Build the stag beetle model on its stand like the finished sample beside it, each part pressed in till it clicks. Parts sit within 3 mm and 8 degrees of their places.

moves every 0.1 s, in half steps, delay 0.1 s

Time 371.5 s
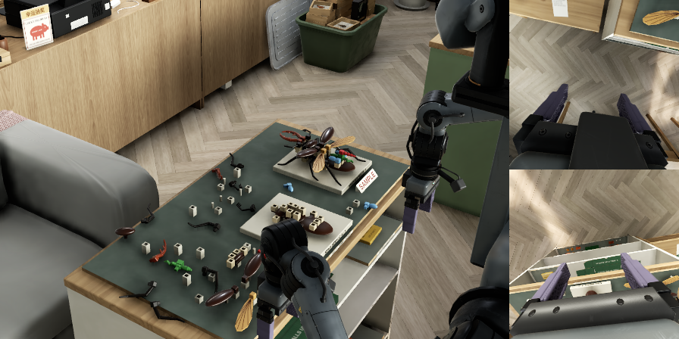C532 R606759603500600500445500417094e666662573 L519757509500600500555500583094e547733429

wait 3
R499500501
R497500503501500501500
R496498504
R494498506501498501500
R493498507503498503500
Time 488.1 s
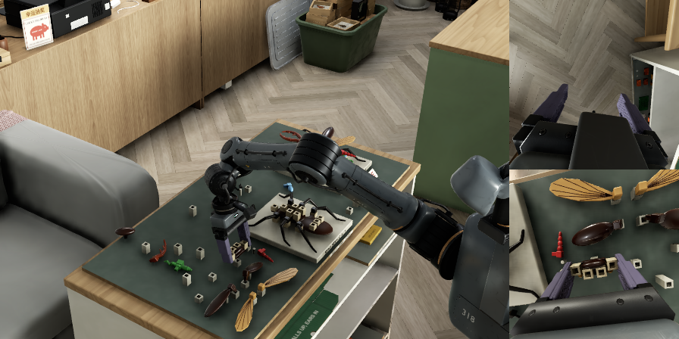C532 R498804626521597486445500416075e541707591 L550854482500600500446500584094e635829476

R542452583e525476546
R552466601
R558474609500500497500
R557474611500500497500
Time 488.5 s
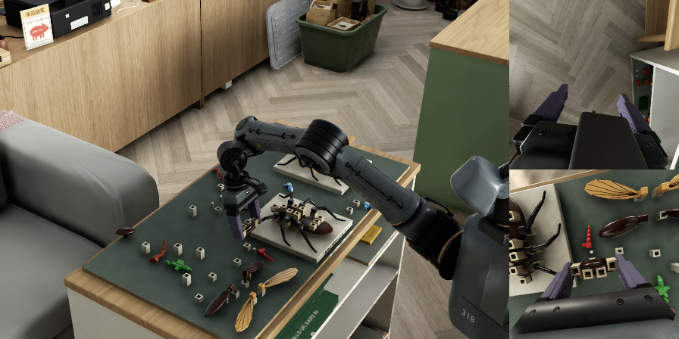C532 R508795646521597486445500417075e545704603 L550854482500600500446500584094e635829476

R555474609
R555476607499500499500
R550488593
R541506576
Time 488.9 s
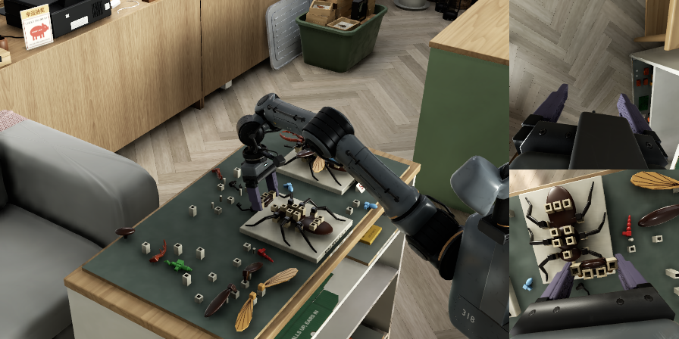C532 R520789670522596485445499417075e552706621 L550854482500600500446500584094e635829476

R522534544501500499500
R506552514e482526502
R500538500
R499514499
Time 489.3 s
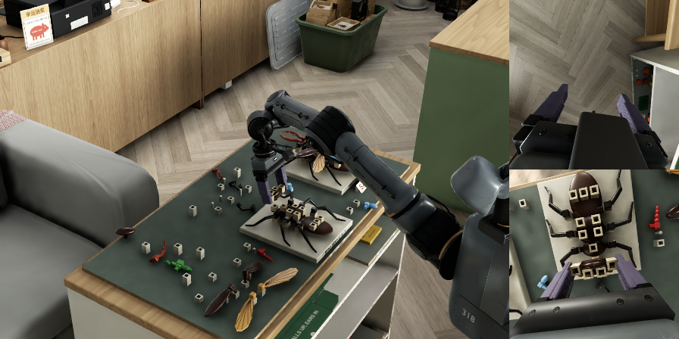C532 R524797677523596485445500417075e550711624 L550854482500600500446500584094e635829476

hold
hold
R499502499501500501500
R499508499
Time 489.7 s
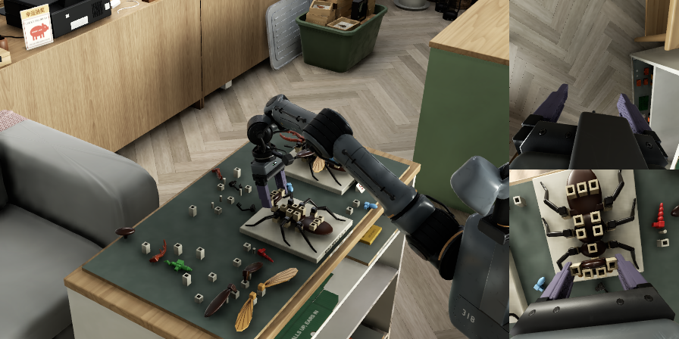C532 R524797678522596486445500417075e550711623 L550854482500600500446500584094e635829476

R499510499501500501500
R499512501
R499512501
R500514500
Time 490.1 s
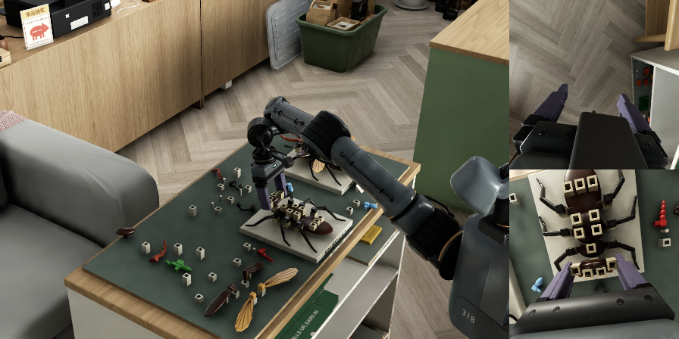C532 R524800678522597486445501417075e549713623 L550854482500600500446500584094e635829476

R501530499500500503500
R504544499
R504538499
R503528500
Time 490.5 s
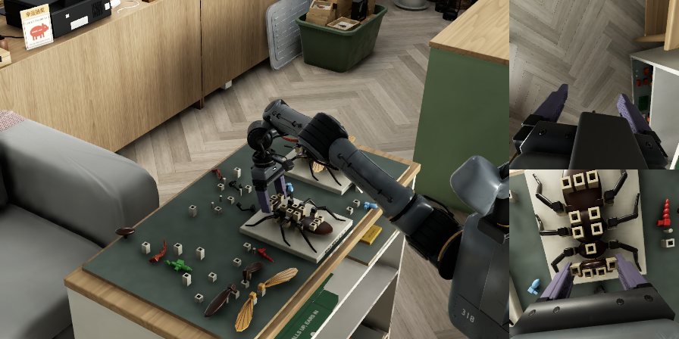C532 R524802677521597486445500416075e547714622 L550854483500600500446500584094e635829476

R503516500
R500500500
R500496500500500500500
R499494501
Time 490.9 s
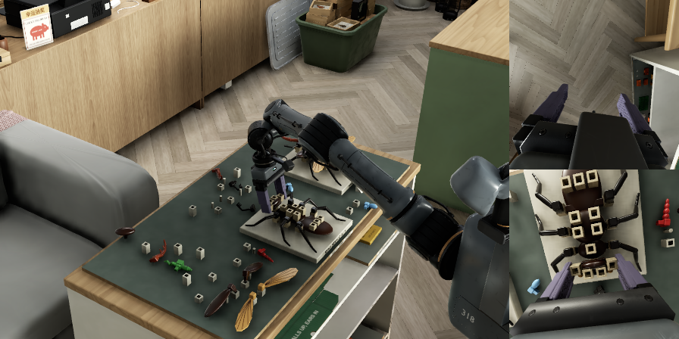C532 R524802677521597486445500416075e548714622 L550854482500600500446500584094e635829476

hold
hold
hold
R500496500
R500498500500500500510
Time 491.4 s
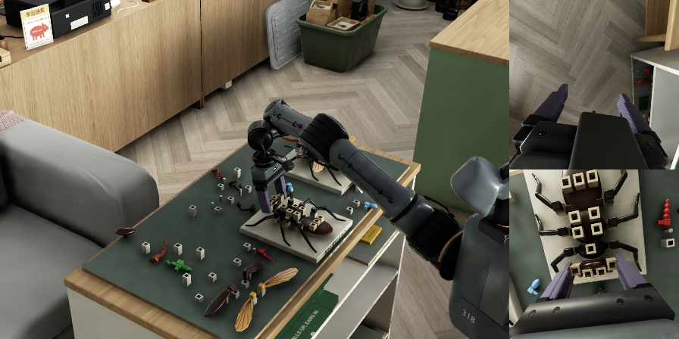C532 R524802677521597486445500416075e548714622 L550854482500600500446500584094e635829476

hold
R500500500
hold
R499496501
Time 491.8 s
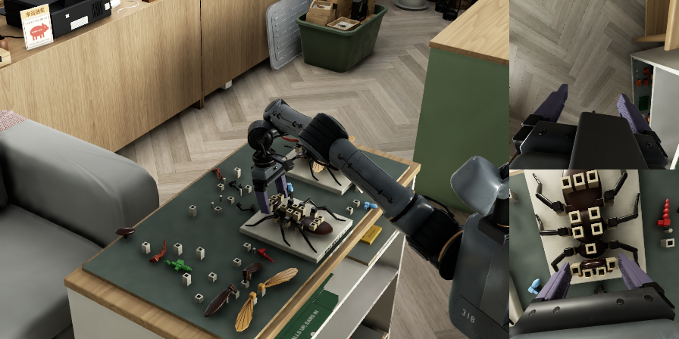C532 R524802677521597486445500416085e548714622 L550854482500600500446500584094e635829476

R494472503
R493450510503504500460
R503454531509518506460
R518470551517534511460
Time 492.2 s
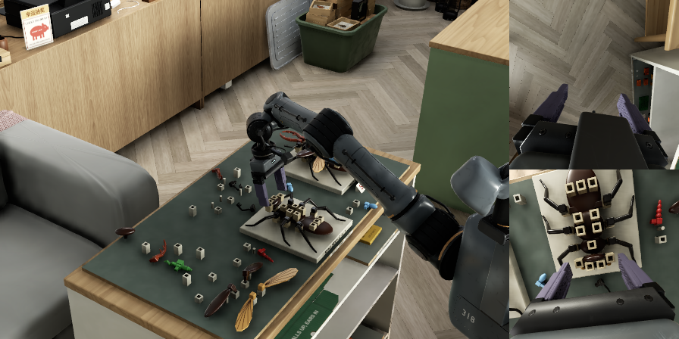C532 R523793681518598488440501420079e552710624 L550854482500600500446500584094e635829476

R532488565523544517460e510476487
R535496573526550519460
R537500577529554519469
R537500580529554519500
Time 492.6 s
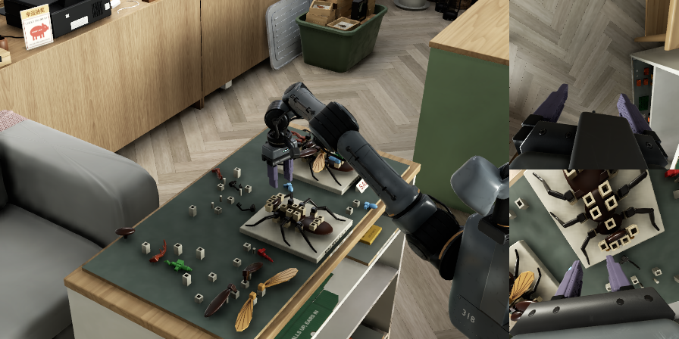C532 R530792696503600503415504448033e553706622 L550854482500600500446500584094e635829476

R535500579527550518500
R534506572526546517500
R528524552520534514500
R517542531511522508500
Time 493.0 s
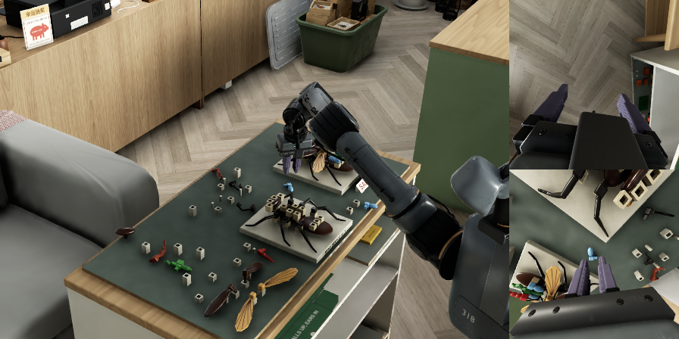C532 R538794711494598521402499479019e553707623 L550854482500600500446500584094e635829476

R507558515506512503500e489522511
R500562506e489524511
R500542500
hold
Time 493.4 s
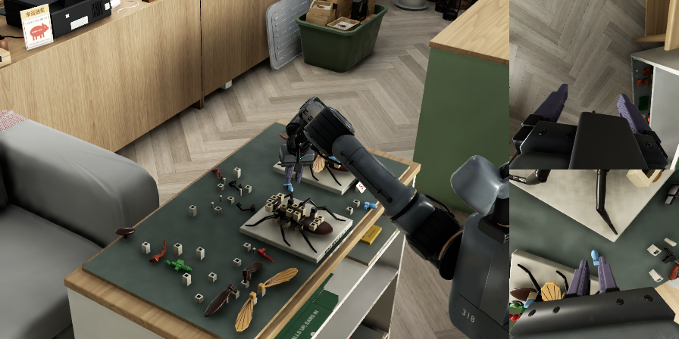C532 R539805713495597524401498485019e551712625 L550854482500600500446500584094e635829476

hold
hold
R496514501499502501500
R493530504497504500500
R494534506
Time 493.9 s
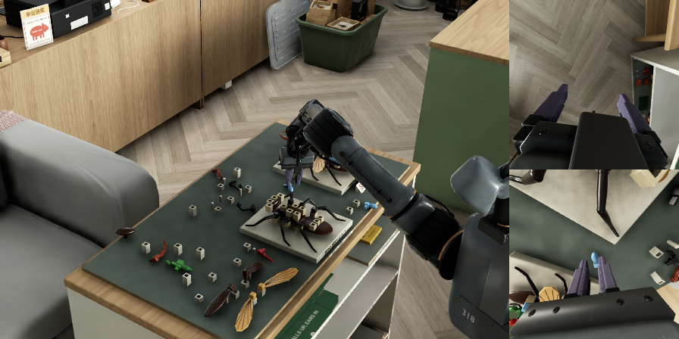C532 R538808714494597523401498486019e551713627 L550854482500600500446500584094e635829476

R496528507
R499522504
R500514503
hold
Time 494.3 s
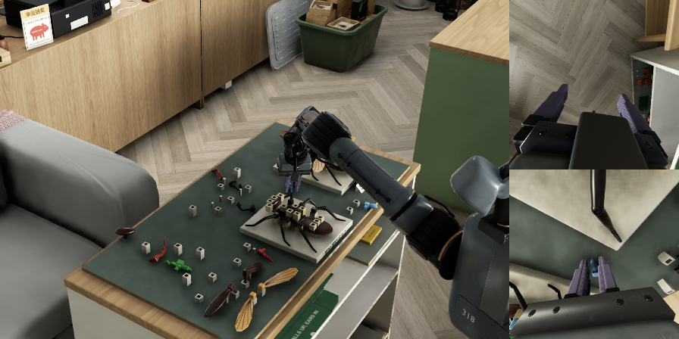C532 R537813715495597523401498486019e550716629 L550854482500600500446500584094e635829476

hold
R500500500500500500481
hold
hold
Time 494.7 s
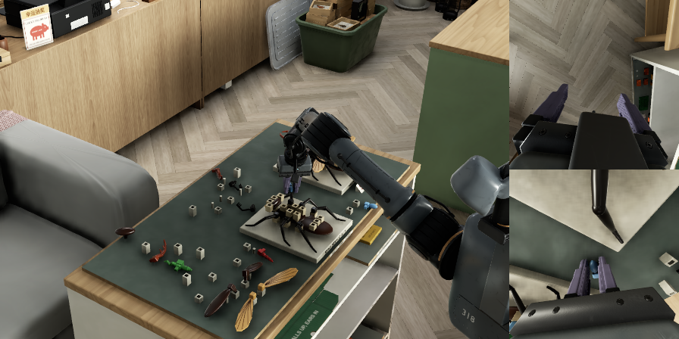C532 R537814715495597523401498486019e550716629 L550854482500600500446500584094e635829476

hold
hold
hold
hold
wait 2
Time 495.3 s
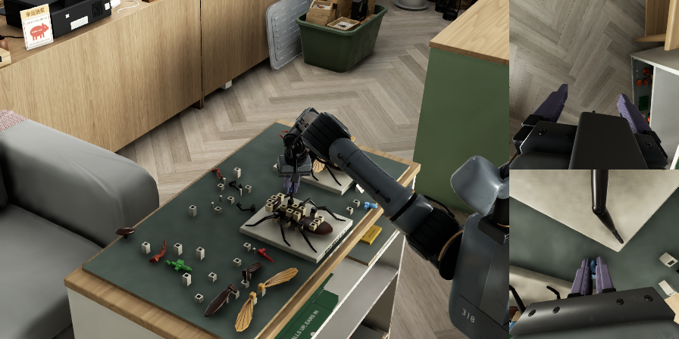C532 R537814715495597523401498486013e550716629 L550854482500600500446500584094e635829476

R500492500
R500484500
R499476501
R500472500
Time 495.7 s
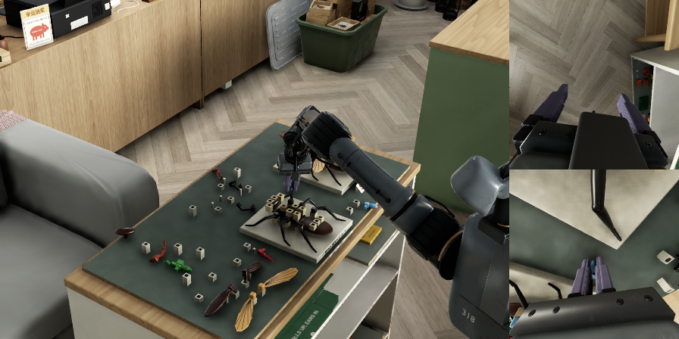C532 R537811715495597523401498486012e551715628 L550854482500600500446500584094e635829476

R500482500
R500494500
hold
hold
R499458499499500501500
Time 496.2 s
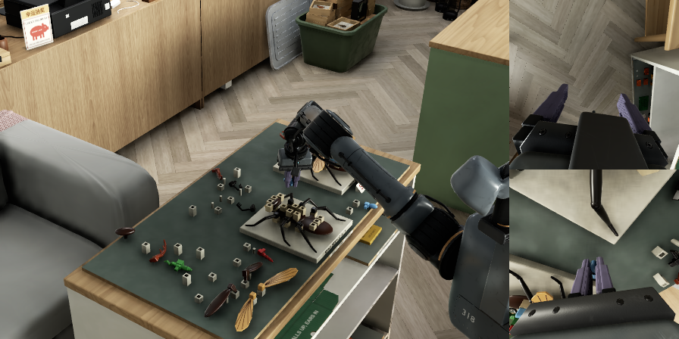C532 R537808715495597523401498486012e551714628 L550854482500600500446500584094e635829476

R494422494499504504500e522456486
R474430481497518514500
R453462460495536528500
R430490440492550543500
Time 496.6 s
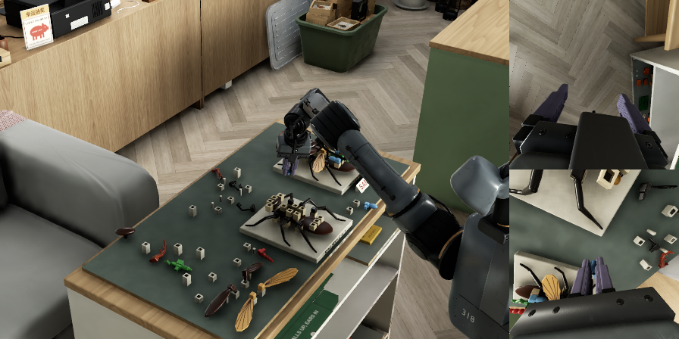C532 R532795710486597522401486501012e555704623 L550854483500600500446500584094e635829476

R414506428489560551500
R408512422484562554500e502472458
R408510422478560554500e489484459
R408510422473558557500e498484470
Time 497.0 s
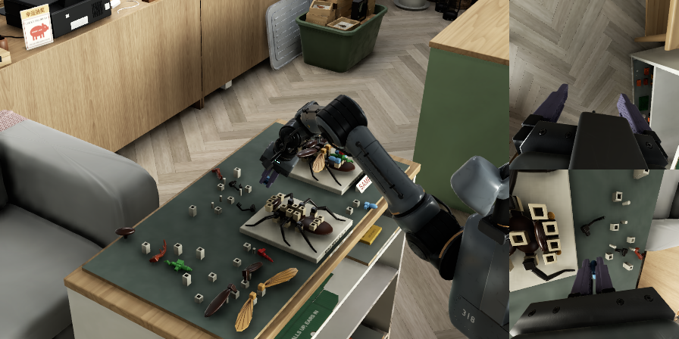C532 R512797694460588524425453546012e556698613 L550854482500600500446500584094e635829476

R408508422468556558500e502486477
R410508421463554556500e493498476
R411508422460550556500e486506480
R410508421456544557500e487508493
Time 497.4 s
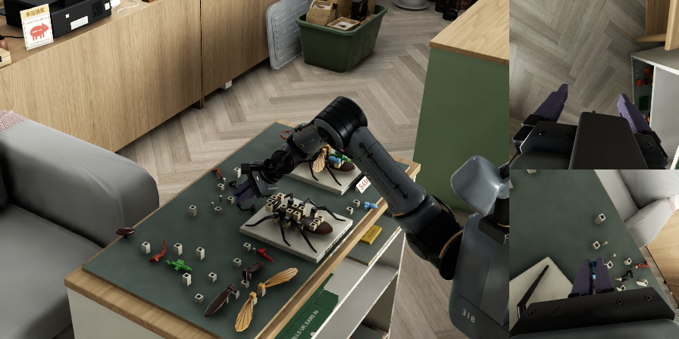C532 R492799676434572524474449582012e554697608 L550854482500600500446500584094e635829476

R411506419450540557500e489512503
R414506422446538556500e495514520
R417508425446534553500e488524519
R434518442458524543500e481534520
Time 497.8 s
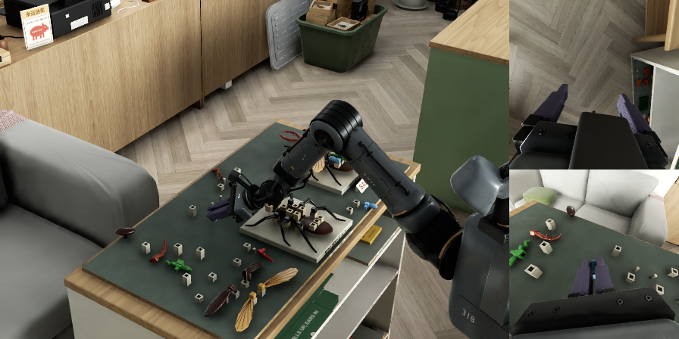C532 R473800659415548522516484597012e552700611 L550854482500600500446500584094e635829476

R458534462474514527500
R481536482486506514500 L500500500
R497530497
R501518501
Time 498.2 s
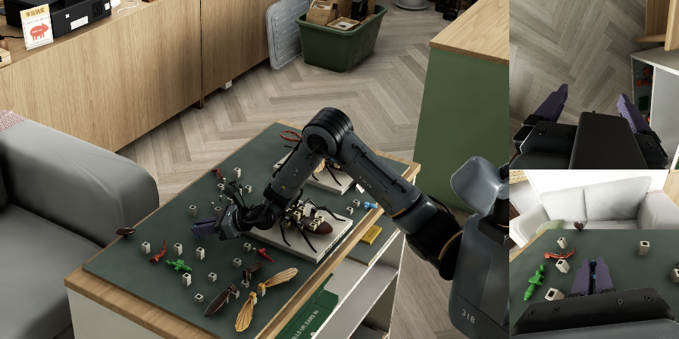C532 R467807654411539522524499597012e549708616 L550854482500600500446500584094e635829476

hold
R500504500
hold
R500504500500500497511
hold
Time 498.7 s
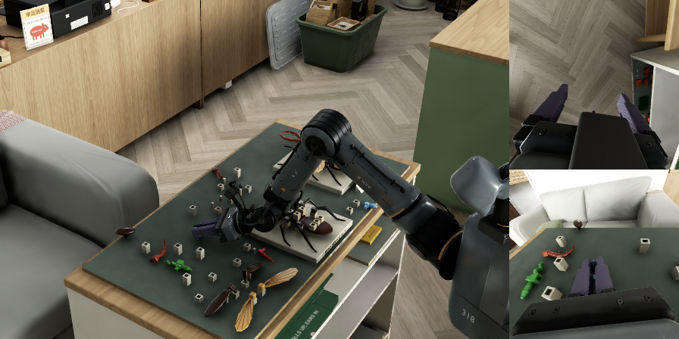C532 R467808654410539522524499597012e548708616 L550854482500600500446500584094e635829476

hold
hold
hold
hold
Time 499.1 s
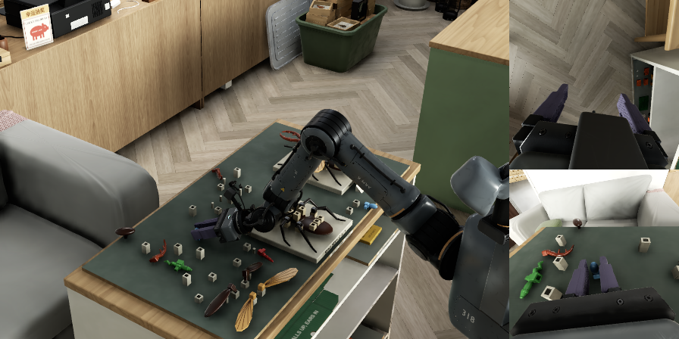C532 R467808654411540522524499597023e548708616 L550854482500600500446500584094e635829476

R503498500
R518492495
R534482491
R537474491
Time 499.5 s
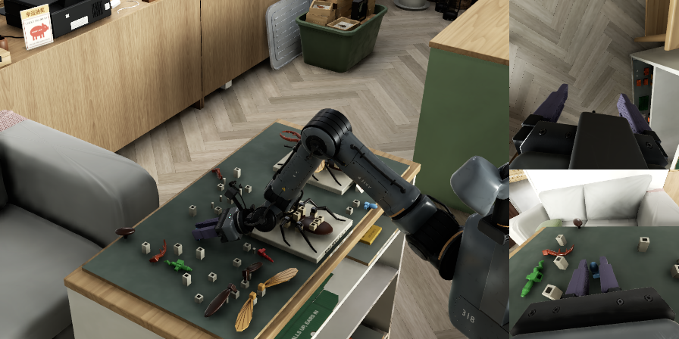C532 R470807653411540522523499597023e549705614 L550854482500600500446500584094e635829476

R528466494
R514450497
R506440500e508466449
R500460500e498482456
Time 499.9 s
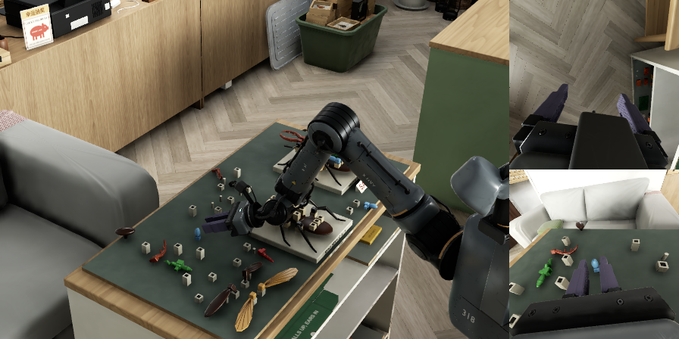C532 R475798652411540522524499597023e552698607 L550854482500600500446500584094e635829476

R499488499e497496483
hold
hold
R493504502494522497500e488496444
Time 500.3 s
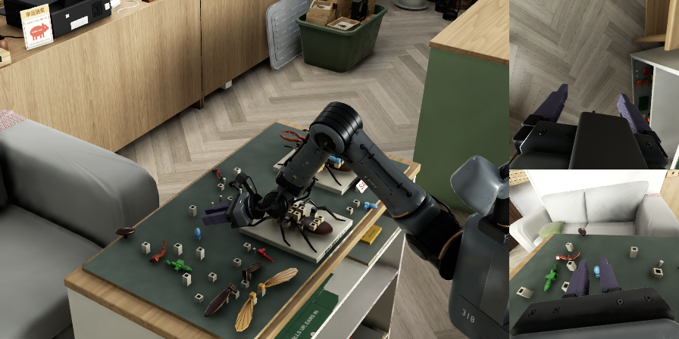C532 R475794652411540522523499597023e552697605 L550854482500600500446500584094e635829476

R487506499489544495500e477496391
R486504495487552493500e486496397
R487504496487556493500e495498431
R490502502487558493500
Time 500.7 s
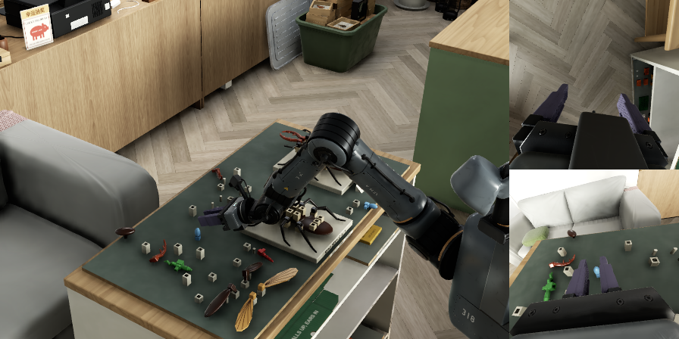C532 R473796651423546544551505586023e549697586 L550854482500600499446500584094e635829476

R492502503487560493500e482522432
R491502497487560493500e473542410
R490504490487560493500e470554407
R491506489487560493500e471560424
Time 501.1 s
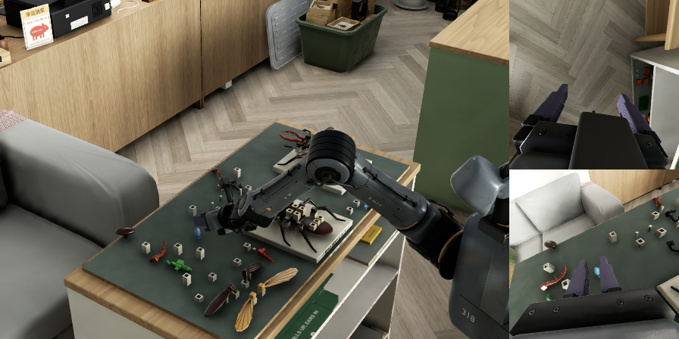C532 R471796652450555567583509555023e544704569 L550854482500600500446500584094e635829476

R494506492489558492500e471562444
R493506493487558490500e470564465
R493506490486558492500e469556498
R494506489486556492500
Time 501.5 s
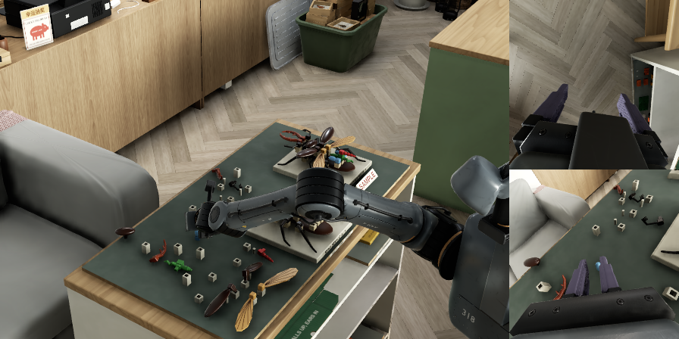C532 R469798649486564575599507512023e538717562 L550854482500600500446500584094e635829476

R496506487487556493500
R496520490490544493500
R498538493493526496500
R503534497496512499500
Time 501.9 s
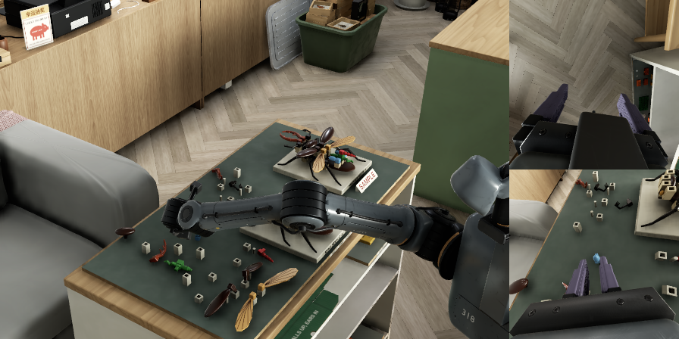C532 R468800647514570570598502478023e532726569 L550854482500600500446500584094e635829476

R501516499
hold
R497498500500500500500
hold
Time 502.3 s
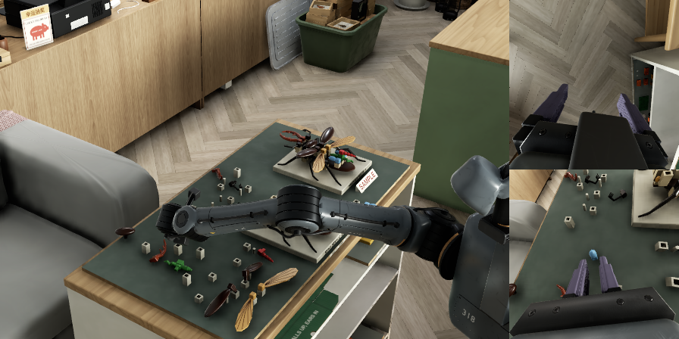C532 R468804647518571568596501473023e531729571 L550854482500600500446500584094e635829476

R501500501
R502508507500502500500
R504518515500504500500
R505524521
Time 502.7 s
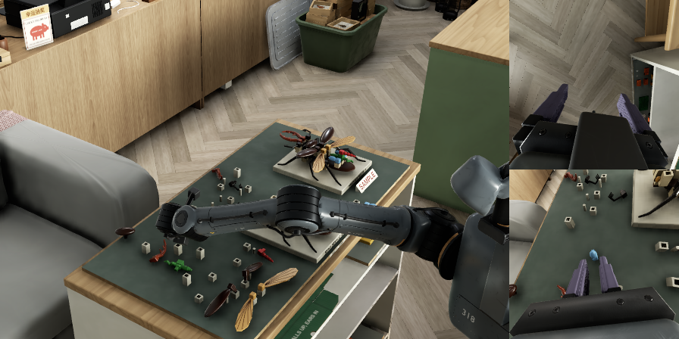C532 R468805648519571567596501472023e530731573 L550854482500600500446500584094e635829476

R506524523
R506518517
R504512510
R501506504
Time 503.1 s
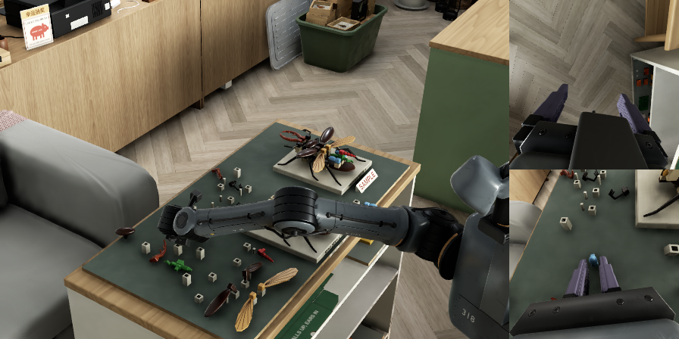C532 R469810652520571567596501471023e529733575 L550854482500600500446500584094e635829476

hold
R500500500501500499477
hold
R500500500500500500500
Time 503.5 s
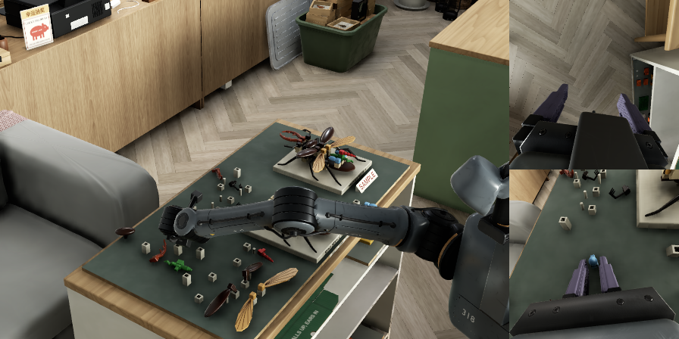C532 R469810652520571568596500471023e529733575 L550854482500600500446500584094e635829476

hold
hold
hold
hold
